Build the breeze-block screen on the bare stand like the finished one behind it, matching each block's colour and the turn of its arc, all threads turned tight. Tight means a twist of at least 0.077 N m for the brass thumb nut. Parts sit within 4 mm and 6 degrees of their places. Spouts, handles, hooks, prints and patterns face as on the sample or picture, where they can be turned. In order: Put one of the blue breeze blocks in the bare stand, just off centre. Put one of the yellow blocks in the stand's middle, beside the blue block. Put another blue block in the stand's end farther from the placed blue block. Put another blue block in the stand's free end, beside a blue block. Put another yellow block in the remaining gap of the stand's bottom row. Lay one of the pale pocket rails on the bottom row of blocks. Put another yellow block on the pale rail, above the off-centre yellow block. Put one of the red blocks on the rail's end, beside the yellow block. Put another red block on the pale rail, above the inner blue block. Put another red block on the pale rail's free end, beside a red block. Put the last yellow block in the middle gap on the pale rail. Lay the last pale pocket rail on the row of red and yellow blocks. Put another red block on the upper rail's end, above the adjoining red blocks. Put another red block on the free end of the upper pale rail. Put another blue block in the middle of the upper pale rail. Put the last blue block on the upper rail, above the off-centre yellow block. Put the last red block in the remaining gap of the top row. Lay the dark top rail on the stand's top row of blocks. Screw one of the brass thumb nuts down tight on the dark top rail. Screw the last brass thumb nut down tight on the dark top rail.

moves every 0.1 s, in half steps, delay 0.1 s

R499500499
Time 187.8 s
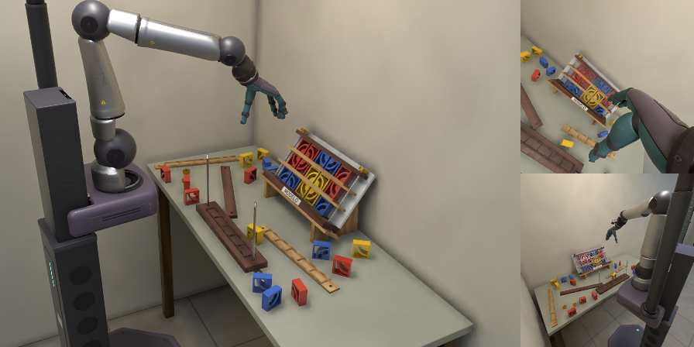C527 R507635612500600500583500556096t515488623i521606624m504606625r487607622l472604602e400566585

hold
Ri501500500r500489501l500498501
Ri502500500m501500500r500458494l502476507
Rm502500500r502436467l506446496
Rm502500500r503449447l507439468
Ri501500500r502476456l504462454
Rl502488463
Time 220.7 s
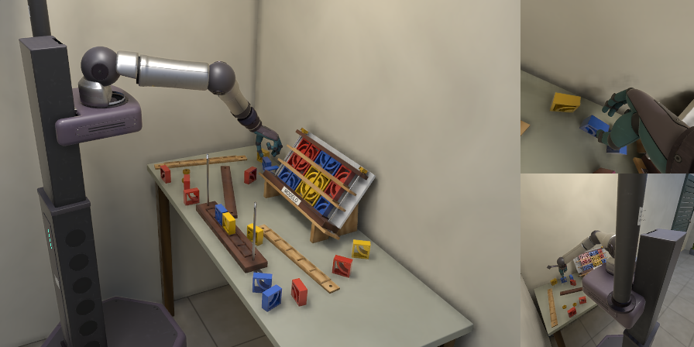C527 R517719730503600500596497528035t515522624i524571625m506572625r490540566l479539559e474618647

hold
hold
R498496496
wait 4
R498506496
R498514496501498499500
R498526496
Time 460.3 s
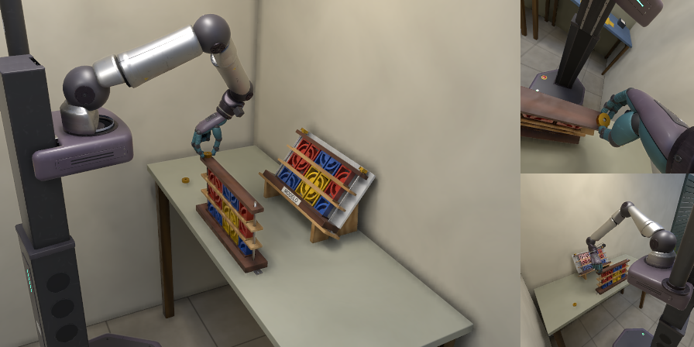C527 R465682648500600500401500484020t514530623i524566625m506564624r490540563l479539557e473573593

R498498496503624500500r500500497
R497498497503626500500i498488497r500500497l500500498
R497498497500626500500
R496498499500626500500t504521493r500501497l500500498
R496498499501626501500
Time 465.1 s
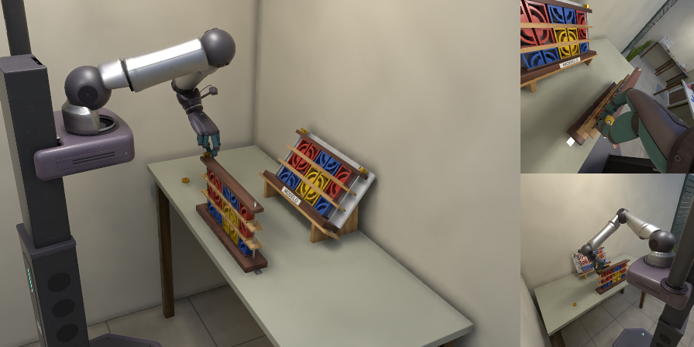C527 R466681650501600500567500426011t521537622i523557624m508569627r490543556l478542550e475583600

Rt494496501r500499503l501499502
Rm499494498r500499504l501499503
Rt497499500i500501500m499495498r500499502l500499501
R490502491500492503500t500501500m500498500r500500499l500500499
R490502491500478503500t502501500m500501500
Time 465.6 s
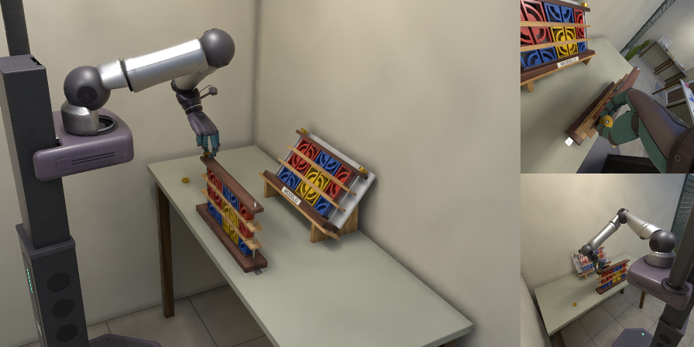C527 R466681649501600500566500425018t518532624i524560625m507570627r490542559l478541553e475583600

R491500492499456501500t502498500i500503500m500503500
R492500491499434501500t500496500i499504500m500504499r500501499l500501499
R495502490499414501500t497486500i500514500m499510498r500500502l500499503e498468466
R497502492500404500500t494498500i499502500m499492498r500498509l501498508e500464452
R498502496500402500500t495502500i499501500m499493499e500466446
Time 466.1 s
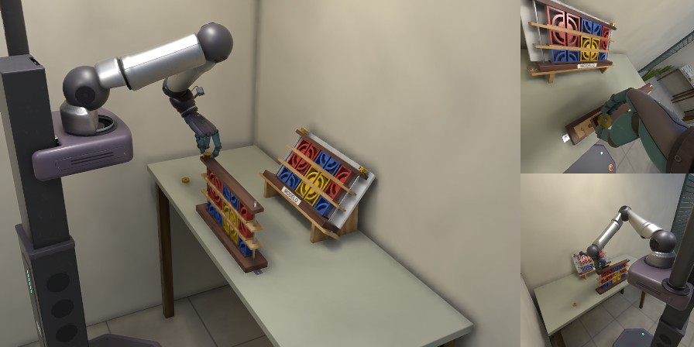C527 R464682648500600500590500456035t519524624i525571625m507577626r490542558l478540553e474579597

R499500499500410500500t497505500i499500500m500487500
R499500499500428500500t499504500m500495500
R500500497501450501500t500502500i500499500m500499500
R499500499501472501500t501510497i500494499m500497498r500500498l500500499
Rt501516495i499490498m500494497r500500497l500500497
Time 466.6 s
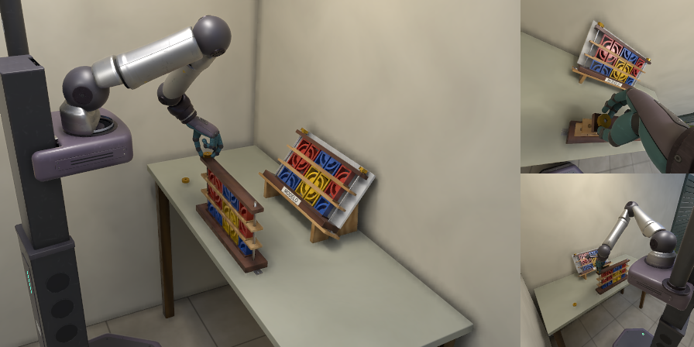C527 R464682648500600499600500509025t515528624i524570625m506567626r490540566l479539559e474573587

Rt501520493i499490497m500492496l501500497
R499498501t501520493m500491496r500500497
R499498501501500499500i499490498r500500497l501501498
Rt501520493m500491497l501500498
Rr500500497l500500498
Rl500500498
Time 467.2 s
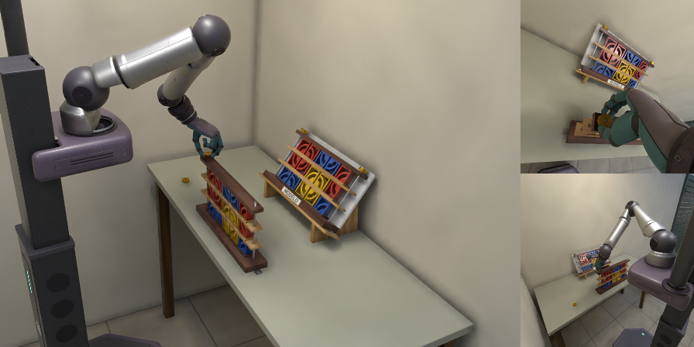C527 R464682648500600500599500513021t516530624i524567625m506566624r490540561l479540555e473572586

R499498501500506500500
R499498501500514500500r500501497l500501498
R499498501500532500500
R499498501500554500500e506526535
R500498503500574500500
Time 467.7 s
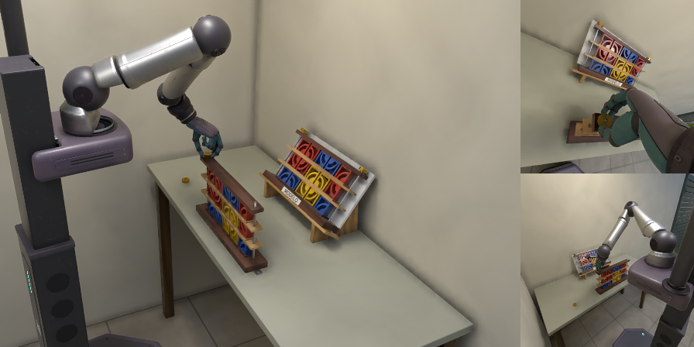C527 R464682648500600500600500503021t514530624i524567625m505566625r490541557l479540552e474573588

R500498500500590500500t504520493r499501499l500501499
R500498500500596500500
R499498499500594500500t510520494i498493498m500489496r500502499e504542541
R497498497500580500500t514520494
R496498496500560500500t518520494m499487495
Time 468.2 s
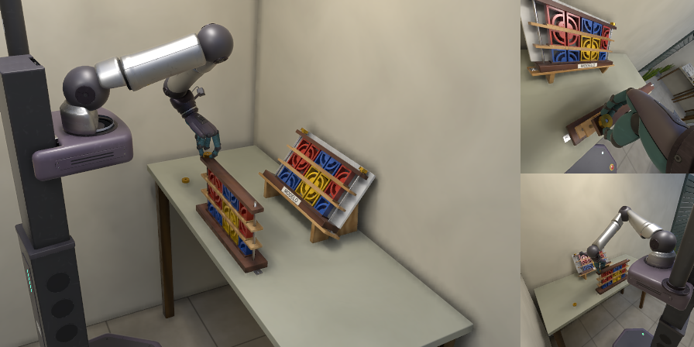C527 R465682649500600501583500445019t505531622i524563625m507568625r490542556l478541551e475580597

R495498493499540501500
hold
R494498492t515519493i498496498m498484494r499500500
hold
hold
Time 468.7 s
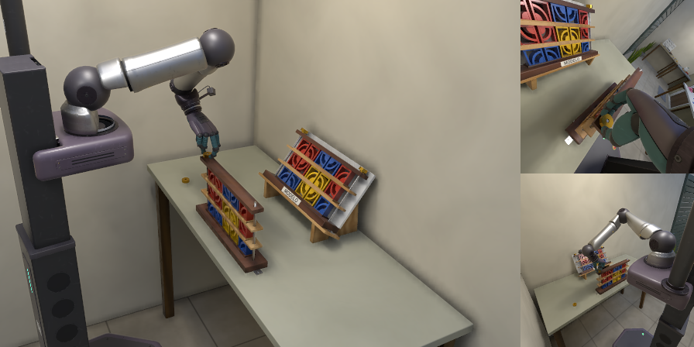C527 R465682649500600501570501428019t510532623i524562624m508570626r490543556l478541551e475583599

R494498492500500500500t508510498i499498500m498491498
R494496492500498500500t499500500i500499500m500499500r501500500
R494488492499500501500t499497500i500502500m500502500
R494478492499504501500t499496500i500504500m500504500
R494464495t502489500i500509500m499508499r500499502l500499501
R492456503500502500500t504490501i499509500m499506499r500497503l501497503
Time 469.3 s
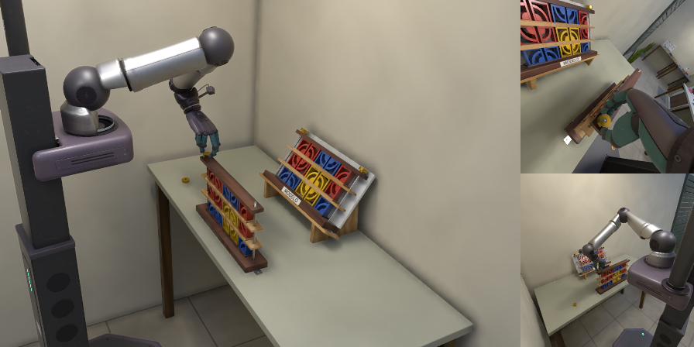C527 R465680649500600500570500428027t509528623i525567625m508574626r491543556l478541551e475582599

R486460522500494500500t505492501m499500499r499498506l500498505
R480470541500486500500i499503501m499497500r499499504e489496530
R468488560500478500500r500500503l500500502
R462510573500472500500t501499500r500500502l501500502
R455540581500468500500r500500502
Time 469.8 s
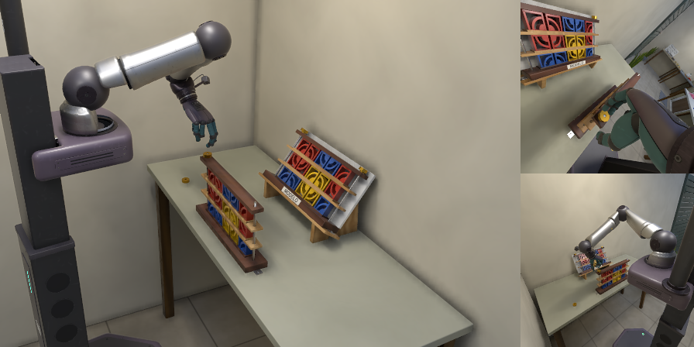C527 R461674656500600500575500434041t514519624i524575626m506575625r490540562l478539556e473579602

R454564585500466500500t501500500r500500502
R453582584500464500500r500500502l500500502e474566589
R454592582501464499500r500500502
R457596579503462500500r500500502
R458598578503462500500l500500501
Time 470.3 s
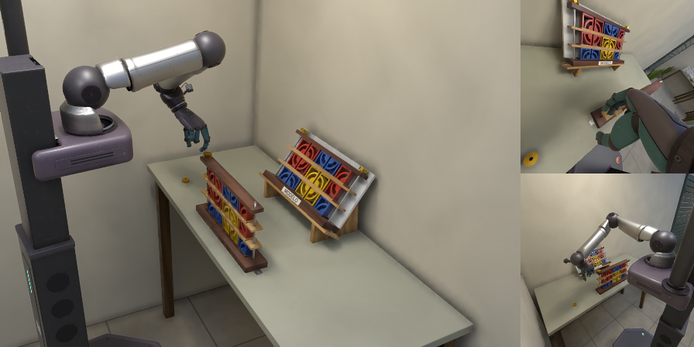C527 R452689674500600499589500454041t515519624i524575626m506575625r490540565l478539559e468590620

R458598578503462500500
R458600578501462499500
R458600578500462500500e450576565
R459602573500462500500
R464598564501462501500
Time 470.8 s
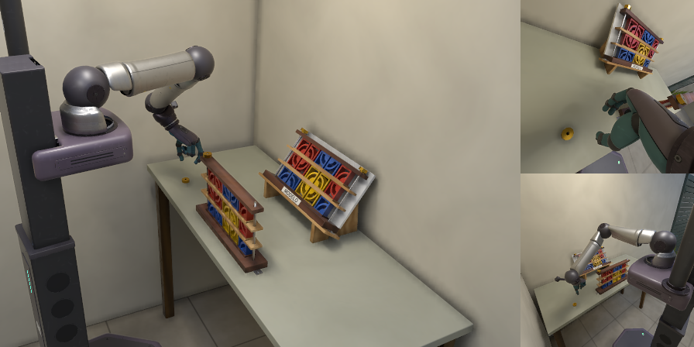C527 R443710691500600499598500480041t515519624i524575626m506575625r490540566l478539560e459604636

R471592551503462500500
R481574534503466500500
R490554518503472500500
R498530506
R499514501501492501500
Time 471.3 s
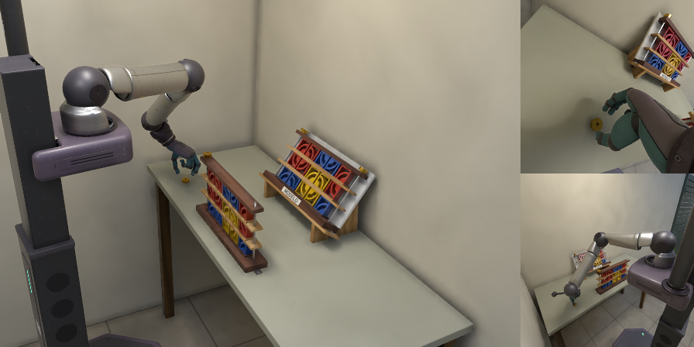C527 R439727700500600500600500504041t515519624i524575626m506575625r490540566l478539560e451616643

R499504499500496500500
hold
hold
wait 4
R502498494
hold
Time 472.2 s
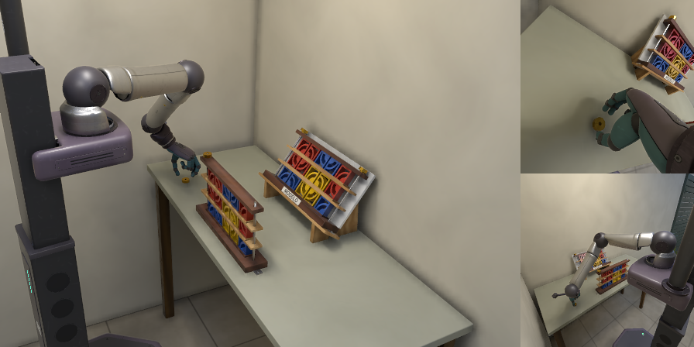C527 R439728700500600500600500507041t515519624i524575626m506575625r490540566l478539560e451617644

hold
hold
hold
R500504497
R498512496501502499500
R498524496
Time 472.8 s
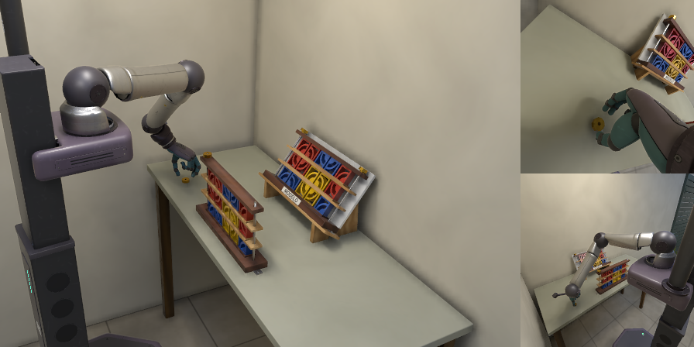C527 R439728700500600500600500507041t515519624i524575626m506575625r490540566l478539560e451617643

R498530496t500506500i500494500m500494500
R500528497t500511500m500489500
R501520499i500493500m500493500
R500512497t500504500i500493500m500494500
R500508497t500502499i500497499m500499499
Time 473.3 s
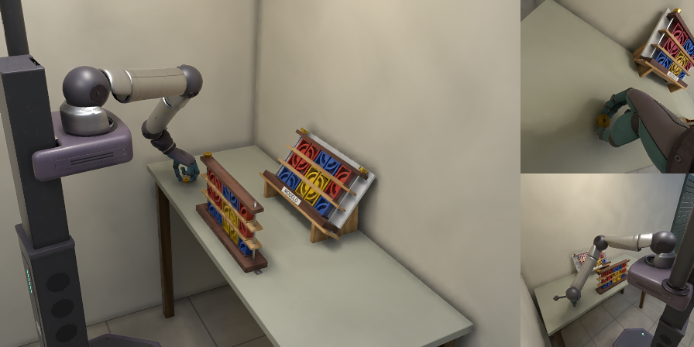C527 R439734700500600500600500506025t515527624i524568626m506567626r490540566l478539560e449621644

R500504497t501510497i499494498m500494497r500500497l501501498
Rt502519494i499492497m499492496
Rt502520494m499491497r500500497l501501497
Rt502520494i499490498m500490497r500500497
Ri498490497m500490497r500500497l500500498
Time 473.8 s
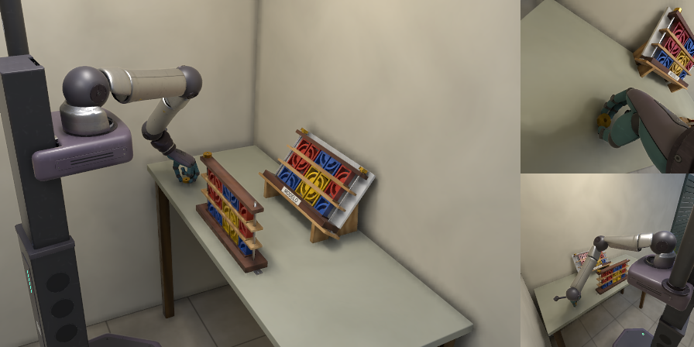C527 R439734700500600500600500506022t515529624i524566625m506565624r490540563l479540557e449621644

Rr500500497l500500498
R500494497r500500497l500500498
R500484497
R505472494r500501497l500501498e514486491
R514462491501498501500t501514496i499494499m500494498l500501498
